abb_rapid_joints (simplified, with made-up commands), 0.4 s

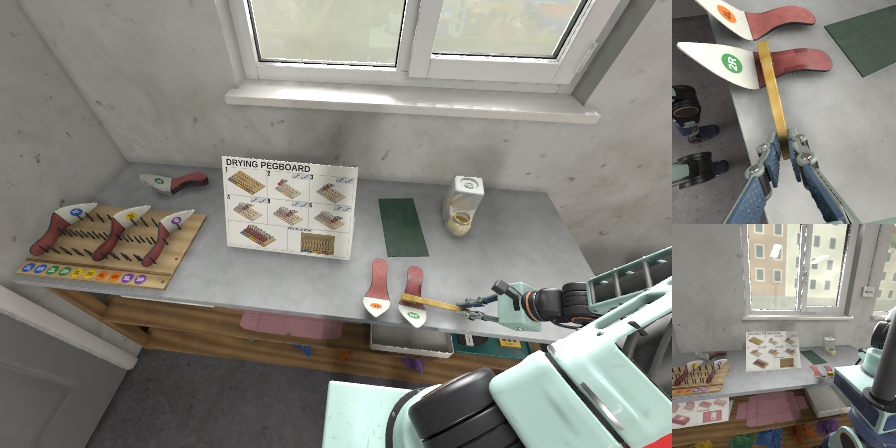R joints 62 50 12 121 46 29 -4, 355 -179 35, 29 44 -85, 96 -14 26, 13. Torso joints 409. Base. Head 6 49. Camera -2 144 762, 66 7 -75, 10 -99 0
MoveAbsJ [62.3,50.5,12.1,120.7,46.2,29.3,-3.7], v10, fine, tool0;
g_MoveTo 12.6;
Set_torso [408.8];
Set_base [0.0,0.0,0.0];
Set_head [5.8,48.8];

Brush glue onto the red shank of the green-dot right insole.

MoveAbsJ [63.0,51.5,7.3,114.0,41.7,36.3,-2.0], v150, fine, tool0;
g_MoveTo 8.6;
Set_base [0.0,-0.3,0.0];
Set_head [5.6,48.7];
